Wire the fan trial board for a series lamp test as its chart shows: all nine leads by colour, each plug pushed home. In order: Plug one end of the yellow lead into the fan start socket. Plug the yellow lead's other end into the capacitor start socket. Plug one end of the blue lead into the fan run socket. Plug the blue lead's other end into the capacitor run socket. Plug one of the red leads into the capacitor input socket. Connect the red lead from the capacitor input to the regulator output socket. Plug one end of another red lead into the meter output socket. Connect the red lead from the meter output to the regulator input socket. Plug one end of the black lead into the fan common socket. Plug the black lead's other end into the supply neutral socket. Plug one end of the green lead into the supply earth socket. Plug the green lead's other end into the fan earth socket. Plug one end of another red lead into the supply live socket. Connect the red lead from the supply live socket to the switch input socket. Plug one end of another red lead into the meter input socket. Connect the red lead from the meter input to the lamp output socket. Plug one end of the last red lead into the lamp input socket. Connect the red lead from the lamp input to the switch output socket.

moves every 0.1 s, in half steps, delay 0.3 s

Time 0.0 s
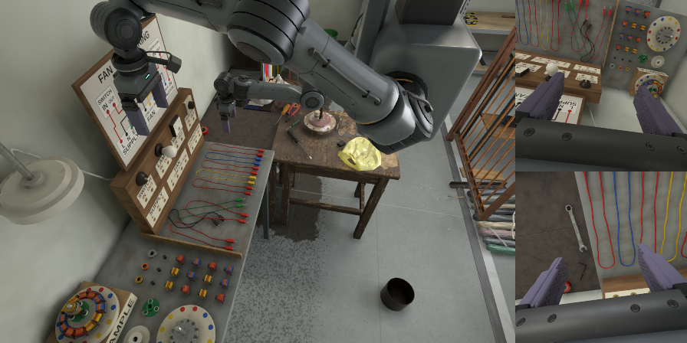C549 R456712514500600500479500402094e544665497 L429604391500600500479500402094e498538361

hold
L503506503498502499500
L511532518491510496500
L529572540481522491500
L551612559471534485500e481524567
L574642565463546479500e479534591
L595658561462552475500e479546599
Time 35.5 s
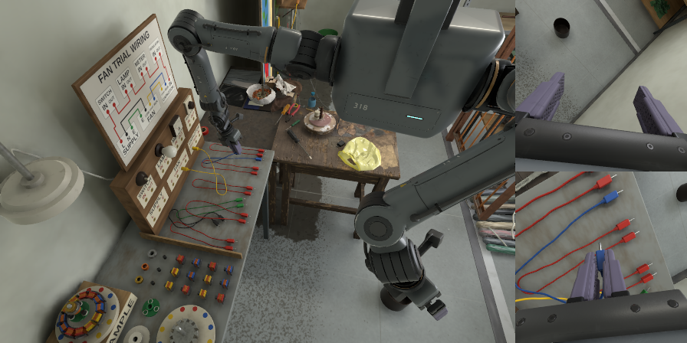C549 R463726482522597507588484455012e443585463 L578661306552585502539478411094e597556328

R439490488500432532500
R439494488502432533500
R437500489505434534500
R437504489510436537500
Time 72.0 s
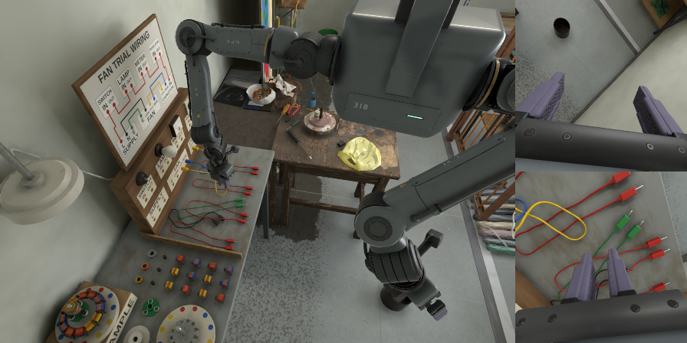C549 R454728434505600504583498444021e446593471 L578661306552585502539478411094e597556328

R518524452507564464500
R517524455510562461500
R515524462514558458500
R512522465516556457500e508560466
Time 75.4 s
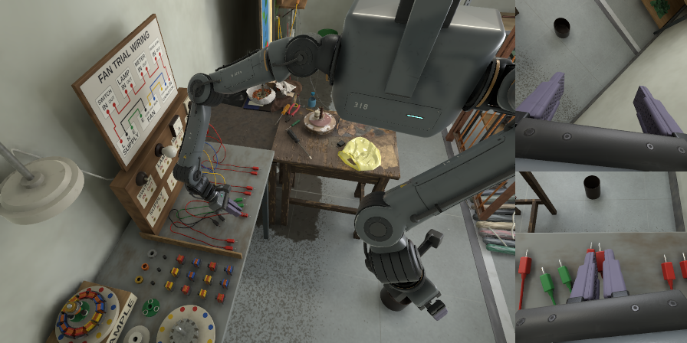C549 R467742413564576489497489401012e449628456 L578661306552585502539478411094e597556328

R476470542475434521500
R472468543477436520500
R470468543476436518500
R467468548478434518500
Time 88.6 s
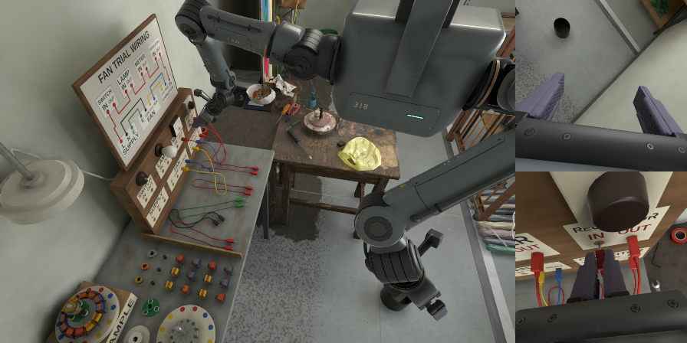C549 R417703505432571516523500597012e448580474 L578661306552585502539478411094e597556328

R478494505
hold
hold
R490496503
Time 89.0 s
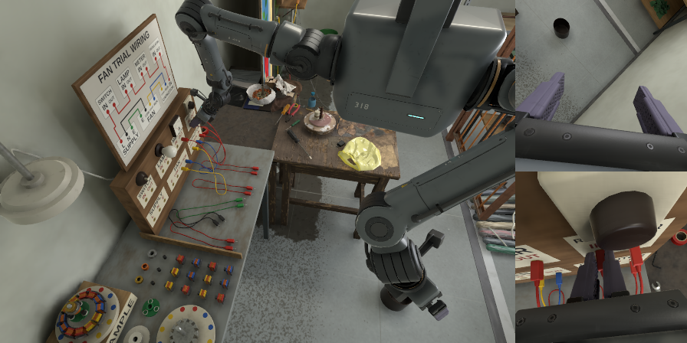C549 R415703505433573516523500597012e448578474 L578661305552585502539478411094e597556328

R498498501502500506514
R500498500501500504509
hold
hold
hold
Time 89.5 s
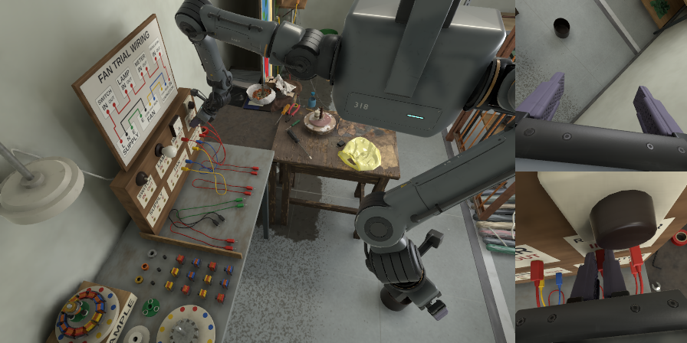C549 R415703505432572516523500597012e448579474 L578661306552585502539478411094e597556328

hold
R504500499500500500503
R517490493
R532480481
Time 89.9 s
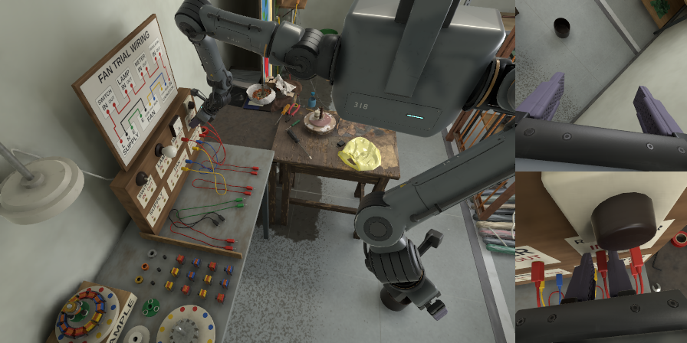C549 R414703505432571516523500597021e448579474 L578661306552585502539478411094e597556328

R544478461501494496500
R550484440499484492500e506472500
R547496426501466483500e503480497
R542506415500450475500e501482491
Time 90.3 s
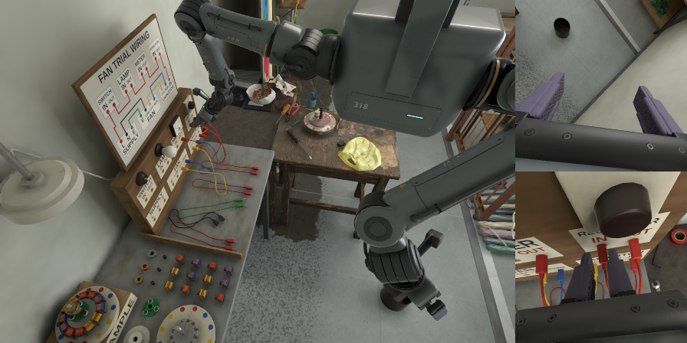C549 R418701503432571516523500597021e448577474 L578661306552585502539478411094e597556328

R536516409498440473500
R530526406497438478500
R527534407496438482500
R524540406495438485500
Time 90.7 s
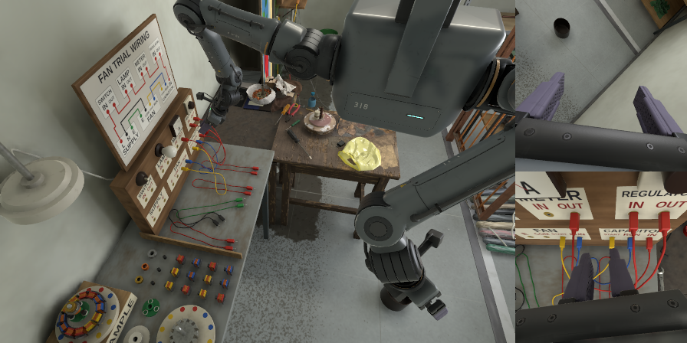C549 R429699488439579502499497600024e449572473 L578661306552585502539478411094e597556328

R521542409494438487500
R520546412493438492500
R516548413492440494500
R517550415491440497500
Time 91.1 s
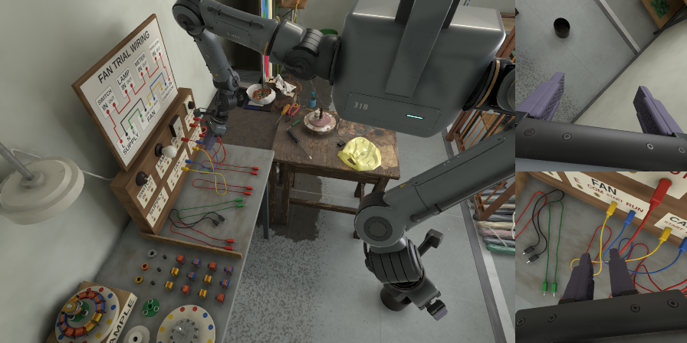C549 R435706467457587475454503589024e448574472 L578661306552585502539478411094e597556328

R516550419489438499500
R515552422490438501500
R512552427486436502500
R511550431484436503500
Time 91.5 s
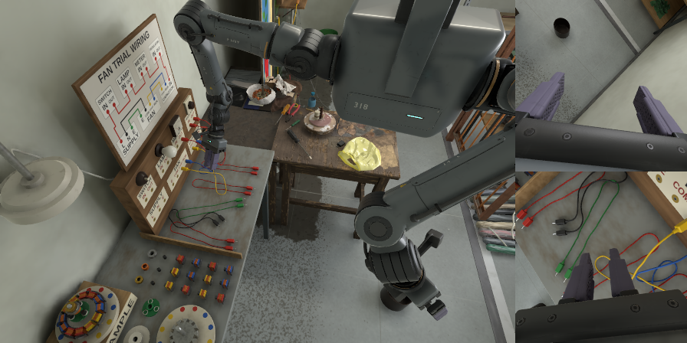C549 R438717448477586454419510558024e447583473 L578661306552585502539478411094e597556328

R511550437483434507500
R511548444482434508500
R510544453482440508500
R507542462483448507500
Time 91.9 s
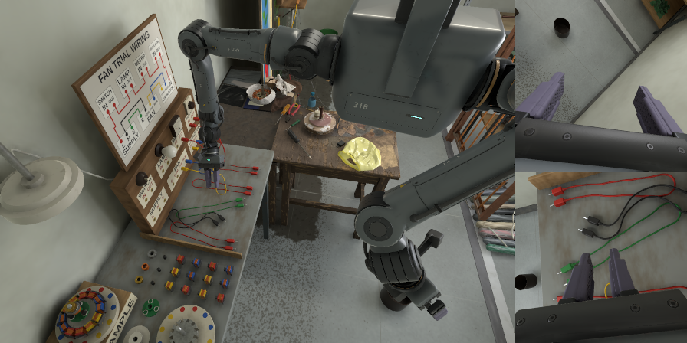C549 R441729432502580441401512512024e447597473 L578661306552585502539478411094e597556328

R505540471487462506500
R506534479491476505500
R503522491497488503500
hold
